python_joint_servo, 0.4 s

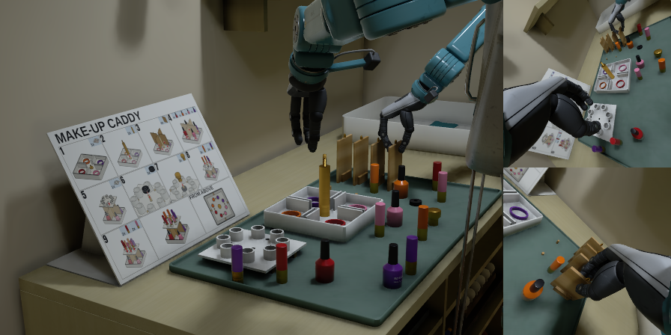R joints 72 60 -117 111 12 -46 95, 416 -291 109, 0 0 -100, 100 0 0, 10, tips 15 32 124, 24 57 126, 7 57 126. L joints 66 82 -84 130 69 -41 8, 356 259 258, 0 0 -100, -71 71 0, 35, tips 15 -22 124, 24 -72 125, 6 -72 125. Torso joints 468. Base. Camera -208 1301 562, 52 -80 -28, -84 -54 -2
right.servo_j([1.261, 1.047, -2.047, 1.932, 0.214, -0.811, 1.657])
right.gripper.move(0.010)
right.move_thumb(0.015, 0.032, 0.124)
right.move_index(0.024, 0.057, 0.126)
right.move_middle(0.007, 0.057, 0.126)
left.servo_j([1.159, 1.425, -1.474, 2.277, 1.207, -0.708, 0.140])
left.gripper.move(0.035)
left.move_thumb(0.015, -0.022, 0.124)
left.move_index(0.024, -0.072, 0.125)
left.move_middle(0.006, -0.072, 0.125)
torso.move(0.468)
base.move(0.000, 0.000, 0.000)

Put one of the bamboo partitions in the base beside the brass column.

right.servo_j([1.261, 1.048, -2.047, 1.933, 0.214, -0.812, 1.658])
right.gripper.move(0.000)
right.move_thumb(0.015, 0.037, 0.124)
right.move_index(0.024, 0.051, 0.126)
right.move_middle(0.007, 0.052, 0.125)
left.move_middle(0.006, -0.071, 0.125)
